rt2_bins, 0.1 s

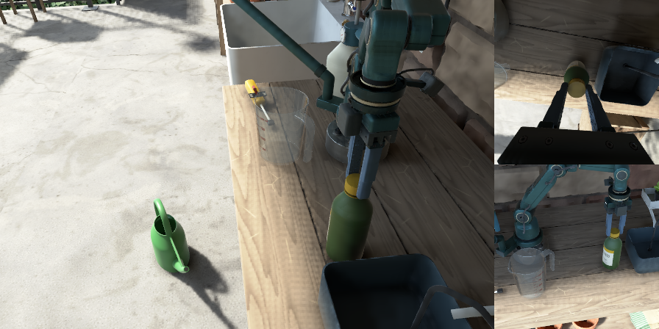R 301 129 170, 0 0 -100, 66 75 0, 34. Camera 749 290 572, -59 -51 -63, -63 78 -3

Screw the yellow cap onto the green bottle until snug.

0 128 128 125 128 127 88 177
